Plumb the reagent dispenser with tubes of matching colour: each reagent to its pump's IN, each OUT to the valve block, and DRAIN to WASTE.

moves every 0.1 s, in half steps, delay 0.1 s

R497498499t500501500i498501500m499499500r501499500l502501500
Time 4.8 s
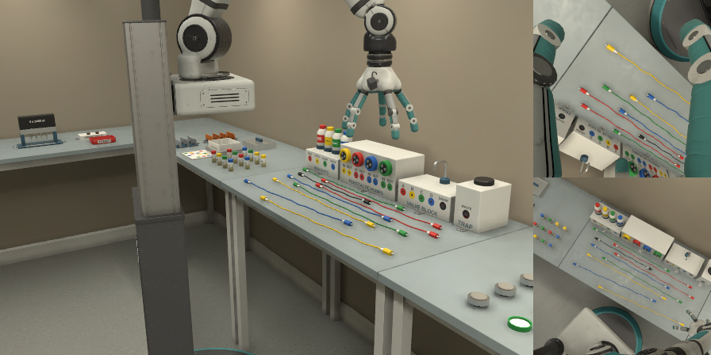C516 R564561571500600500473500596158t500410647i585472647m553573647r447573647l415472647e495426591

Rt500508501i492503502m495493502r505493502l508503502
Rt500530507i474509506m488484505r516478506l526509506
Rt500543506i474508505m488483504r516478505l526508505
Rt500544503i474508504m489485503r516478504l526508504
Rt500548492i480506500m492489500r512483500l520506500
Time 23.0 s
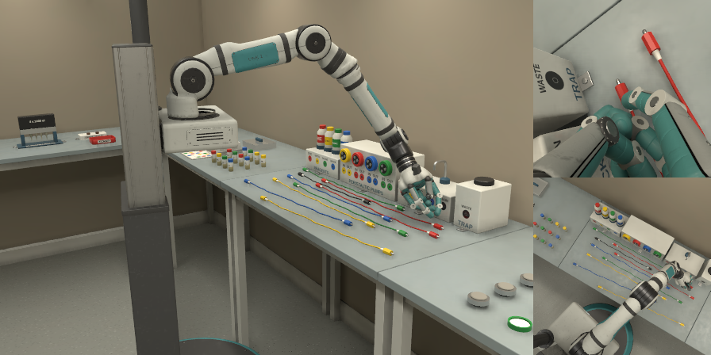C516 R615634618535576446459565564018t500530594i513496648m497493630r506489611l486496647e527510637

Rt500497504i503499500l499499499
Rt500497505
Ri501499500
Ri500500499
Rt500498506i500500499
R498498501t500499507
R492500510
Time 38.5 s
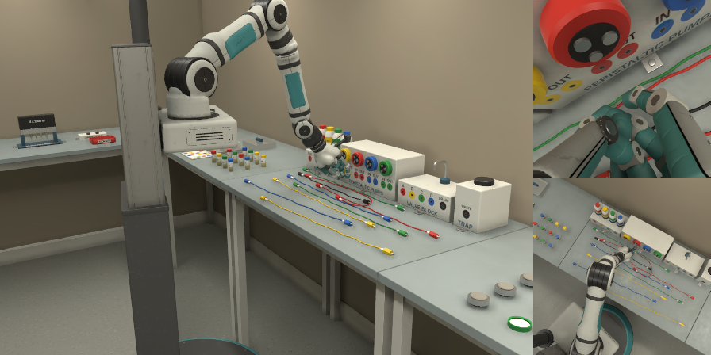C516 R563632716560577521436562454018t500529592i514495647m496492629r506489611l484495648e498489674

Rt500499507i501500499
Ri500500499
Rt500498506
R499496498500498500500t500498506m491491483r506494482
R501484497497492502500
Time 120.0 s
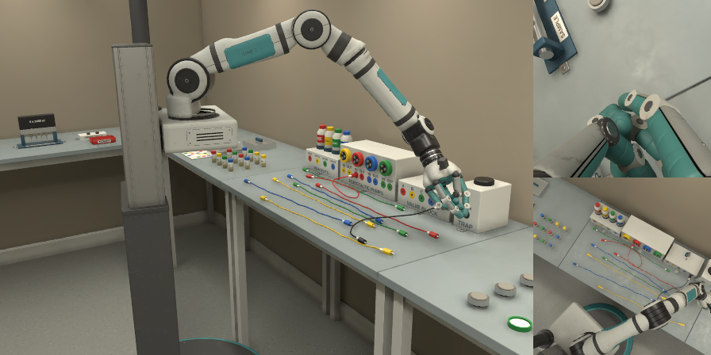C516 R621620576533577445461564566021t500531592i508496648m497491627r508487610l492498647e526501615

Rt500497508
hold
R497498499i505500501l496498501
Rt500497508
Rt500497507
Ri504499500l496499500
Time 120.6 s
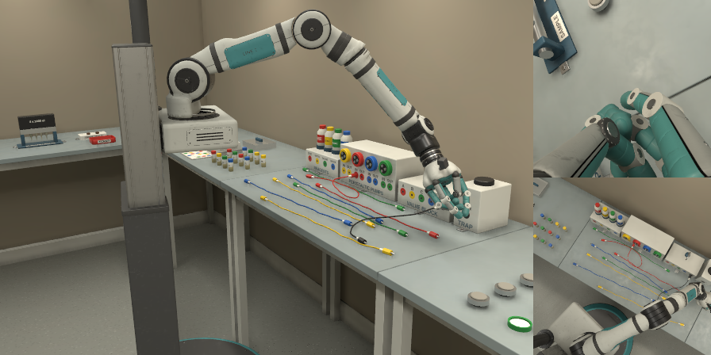C516 R620620576533577445461564566020t500531591i512496649m497491627r507488610l489496648e526501615

Rt500497508i504499501l496499501
Ri504499500l496499500
Ri504499500l496498500
Rt500498509l497499500
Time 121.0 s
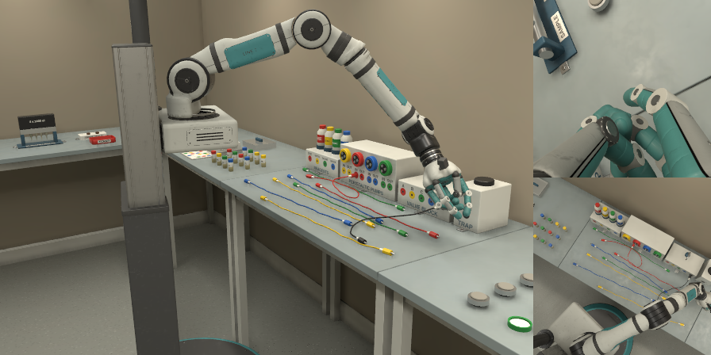C516 R620620576533577445461564566020t500530592i517495649m497491627r508487610l485495648e526501615

Ri501500499l499500499
Ri499500499l501500499
Ri498500498
Rt500497507
Rt500497507
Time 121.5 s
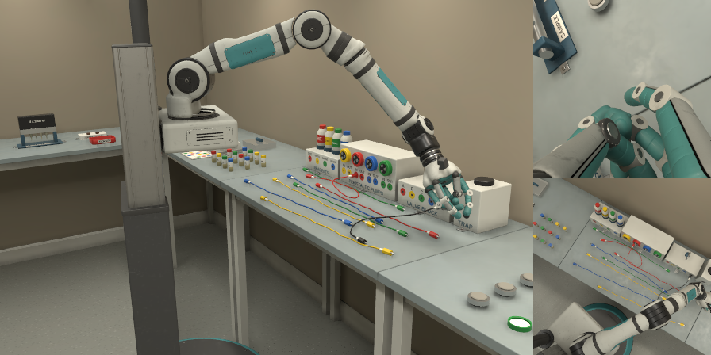C516 R620620576533577445461564566020t500531592i516495647m497491628r507488610l485495647e526501615

R486500504t500497508m490491483r505495483
R468502512501504502500
R442504523501508502500
R413508533501512502500m491493484
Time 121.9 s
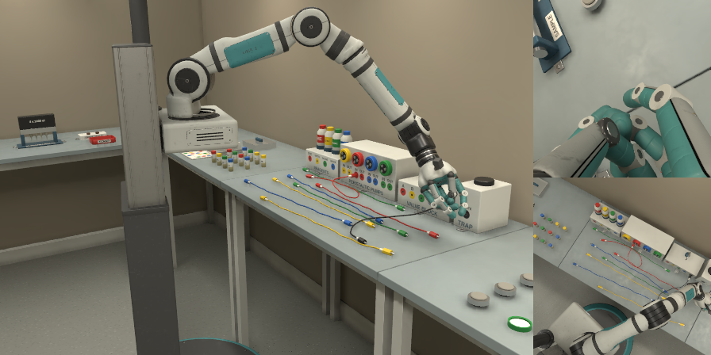C516 R614621579531577444463564567022t500531592i515495646m496489626r507487609l485495647e525498616

R392512541502514503500
R380514546502514503500
R375516549501514502500m491493483
R374516550501514502500
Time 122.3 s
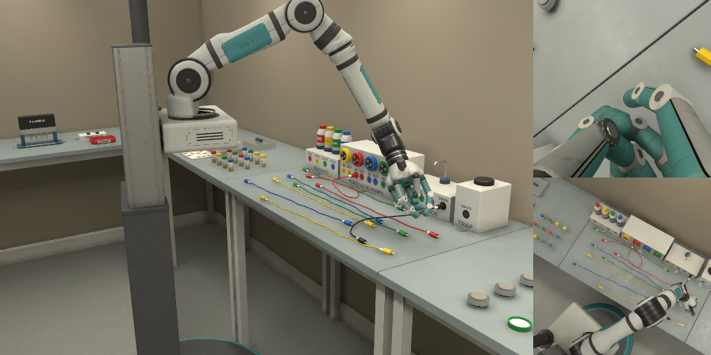C516 R590624588524578442469563571022t500531591i515495646m496489626r507487609l485495647e520488622

R375516549499512503500
R376516546498508501500
R389522540498508501500
R412532532497508499500
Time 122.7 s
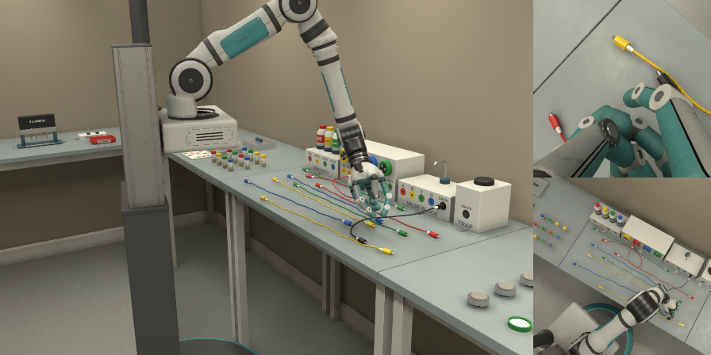C516 R562628599520577440474563573022t500531591i515495646m496489625r508487609l485495647e516483631

R442538520499508498500
R471540510499506498500
R490530503499504498500
hold
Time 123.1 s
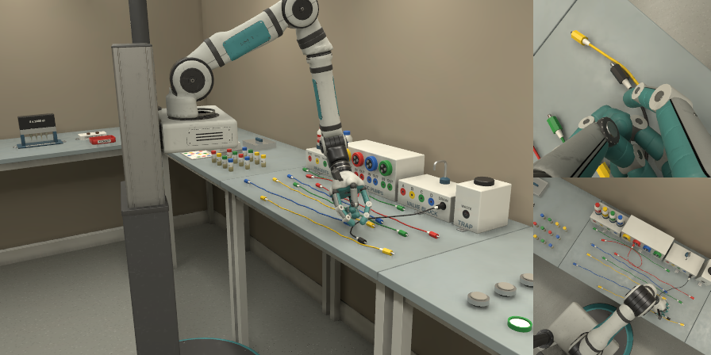C516 R557635602519576438478565573022t500531591i515495646m497489625r508487609l485495647e519489635

hold
hold
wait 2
R501500497
hold
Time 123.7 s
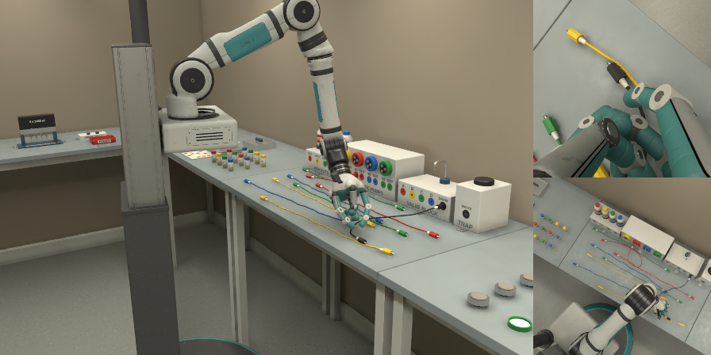C516 R557636602519576438478565573022t500531591i515495646m497489625r508487609l485495647e519489635

hold
hold
R495498496502496499500
R491496493502490499500
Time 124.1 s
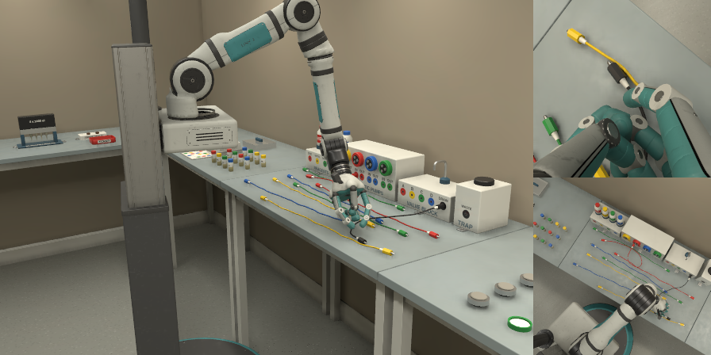C516 R557636602520577439477564573022t500531590i515495646m497489625r508487609l485495647e519489635

R488498491500484500500
R485498490500482500500
R488498491500486500500
R491498493500490500500
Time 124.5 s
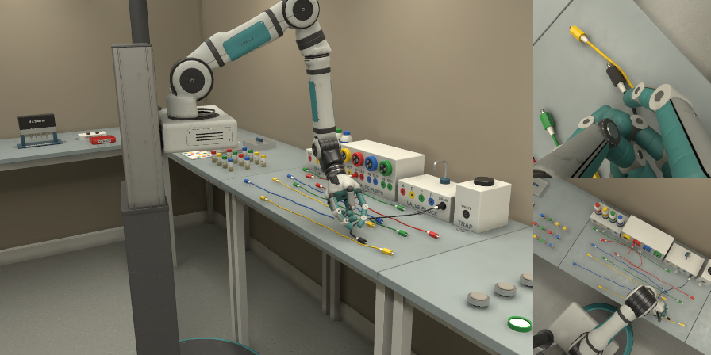C516 R554635600526577441469564570022t500531591i515495646m497489625r508487608l485495647e519488633

R496500498500494500500
R497500499
hold
hold
R502508487t500496508m494498494r503498493
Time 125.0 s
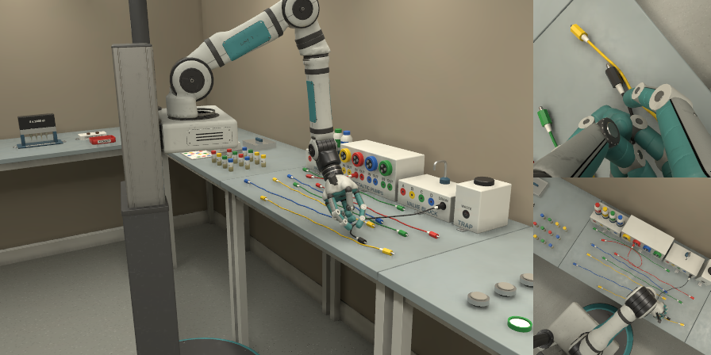C516 R554636600528577442467564569022t500531590i515495646m497489625r508487609l485495647e519487633

R506518475t500496507
R507524473t500496508
R506526478t500497508m494497493r503498493
R507518484m494497494
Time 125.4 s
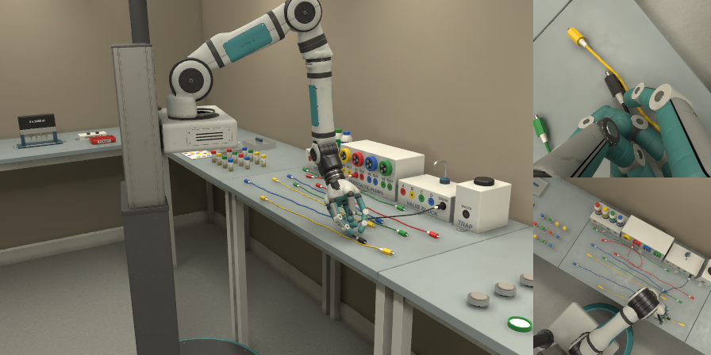C516 R555641595528577442467564569020t500530590i515495646m497490627r508487609l485495647e522492629

R507510491t500498509
R504502495t500498509r503498493
Rt500498509
hold
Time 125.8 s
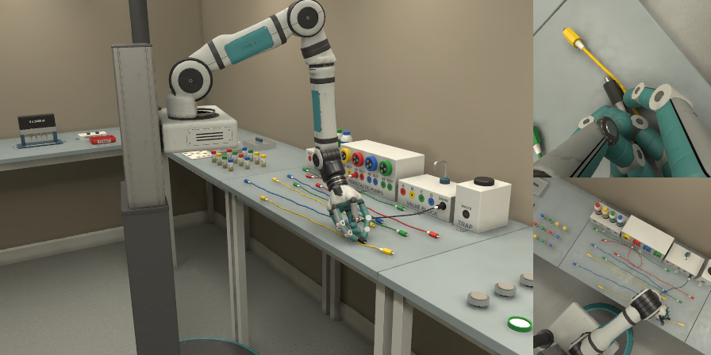C516 R557642594528577442467564569021t500531592i515495646m497490627r508487610l485495647e522494628

Rt500497508r503498493
Rt500497507i497501500m494497494r503498493l503501500
Rt500496507
Ri497501500l503501500
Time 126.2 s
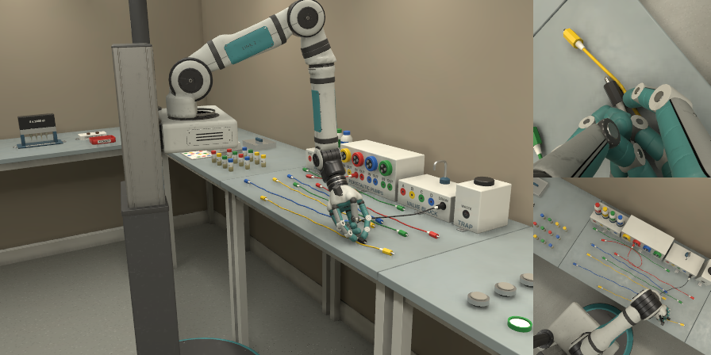C516 R557642594528577442467564569021t500531591i514495647m496491628r507488610l486495647e522493628

Ri497501500l503501500
Rt500497508i497501500l503501500
Ri497501500l503501500
Rt500498509i497502500l503502500
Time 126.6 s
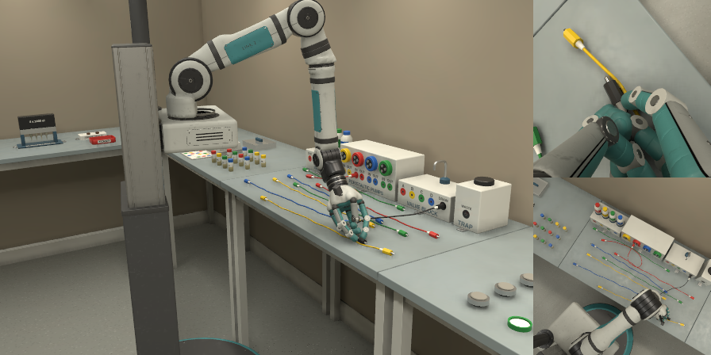C516 R557642594528577442467564569021t500530591i511496647m496491628r507487610l489496648e522493628

Ri497502500l504502499
R500500500i497502500
Rl506501498
Rt500497507i496502499l507501497
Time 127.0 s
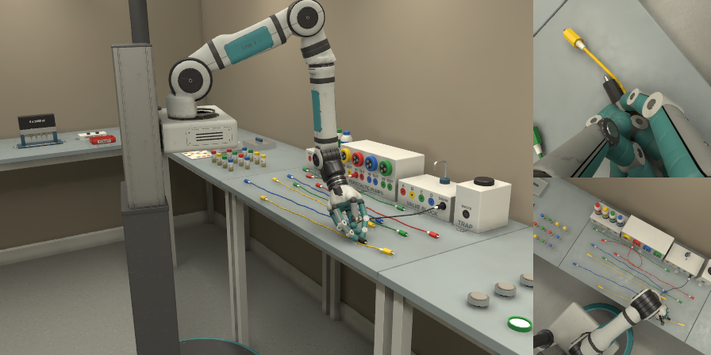C516 R556642594528577442467564569021t500531592i510496648m496491628r507488610l491497647e522493629

Rt500497507i494503498l507501496
Ri493504496l505501497
Rr503498493l504500497
R501500497i494504497
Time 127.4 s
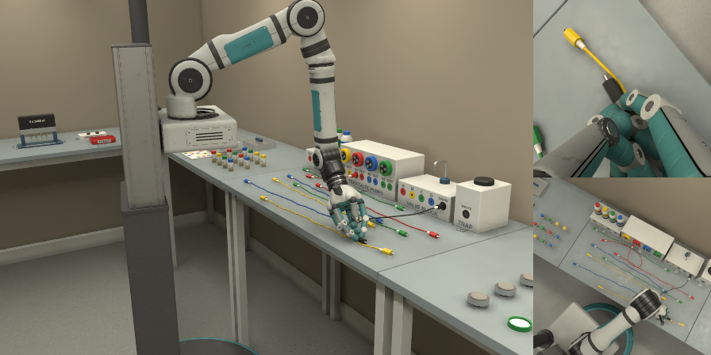C516 R556642594528576442467564569020t500531591i510497648m496491628r507487610l493498647e522493629

R499498498
R499496498
R499494498
R499490498
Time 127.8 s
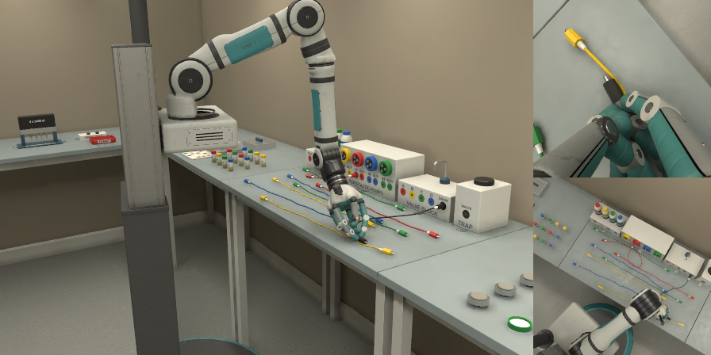C516 R557641594528577442467564569020t500530591i507499648m496491628r507487610l493498646e522493628

R499486498i501498500l499500501
R499480498t500497507i503496501
R497476499i502497501
R497474499i500500499
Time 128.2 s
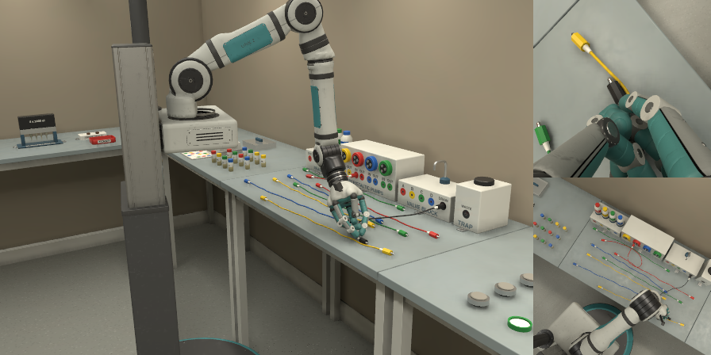C516 R557637594528577442467564569020t500530591i509496648m496491628r507487610l492498647e520489628

R499476498t500497508
R499484498t500498508i499501499
Rt500498509
hold
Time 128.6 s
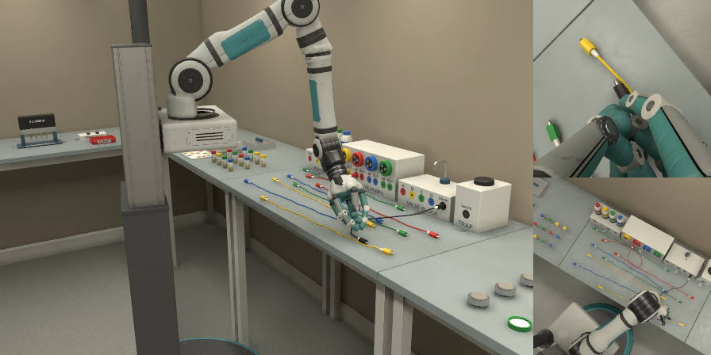C516 R557634594528577442467564569021t500531592i508498647m496491628r507487610l492498647e519486628

hold
Ri503499500l497499500
Rt500497507
Rt500497506i503499500l497499500
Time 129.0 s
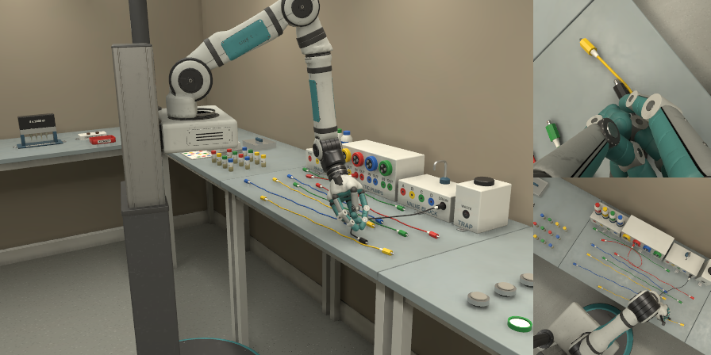C516 R557634594528577442467564569020t500531592i509497647m496491628r507488611l491497647e519486628

Ri503499500l497499500
Rt500497507i503499500l497499500
Ri503499500l497499500
Rt500497508i503499500l497499500
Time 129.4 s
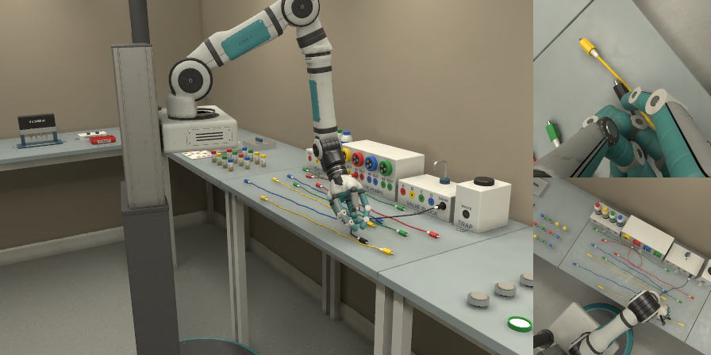C516 R557634594528577442467564569020t500530591i512496646m496491628r507487610l487496647e519486628

Rt500498508i503499500l497499500
Rt500498508
hold
hold
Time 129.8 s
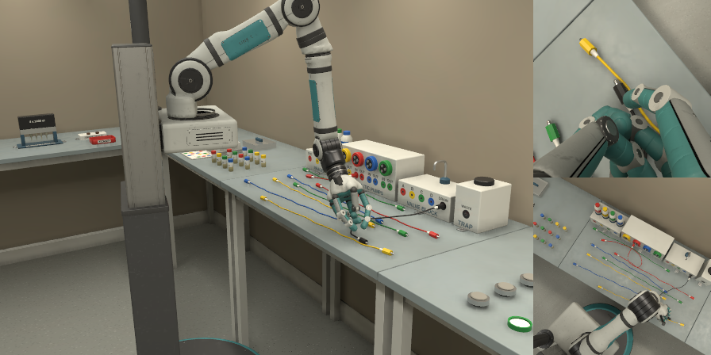C516 R557634594528577442467564569020t500531592i515495646m496491628r507488610l485495647e519486628

Rt500497506
R498500501
R493502511
R487504522
R485504525
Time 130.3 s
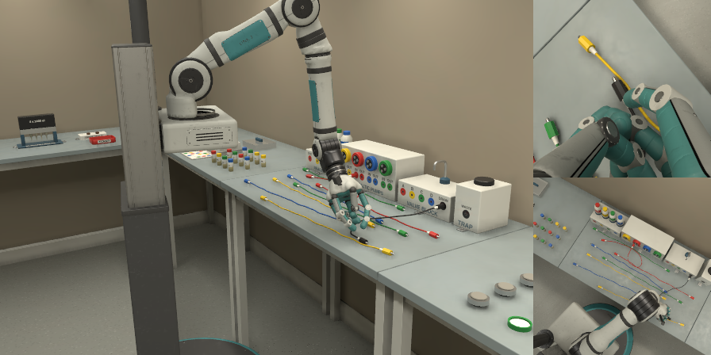C516 R555635597528577442467564569020t500530591i515495646m496491628r507487610l485495647e519487630

R487504522t500497508
R491502512t500498508
Rt500498508
hold
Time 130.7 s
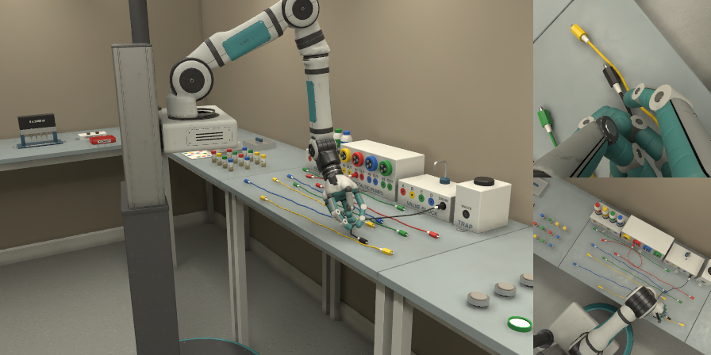C516 R554636600528577442467564569021t500531593i515495646m496491628r507487610l485495647e519487633

hold
R506504490500498500500t500497506
R510512478r504498493
R510520471500498500500
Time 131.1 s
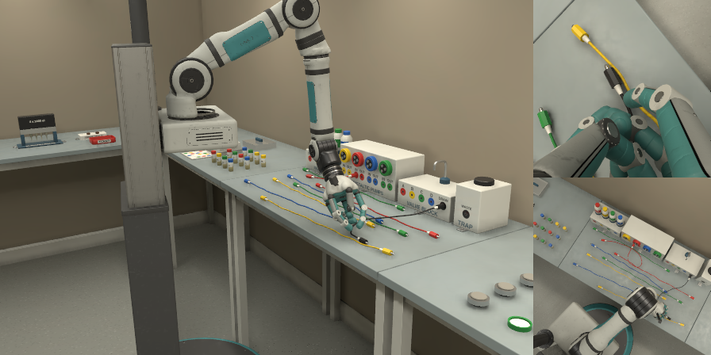C516 R555637598528577442466564569020t500531591i515495646m496491628r507488611l485495647e520489631

R512522470t500497507
R509522480
R507518491t500497508
R502510499t500498508
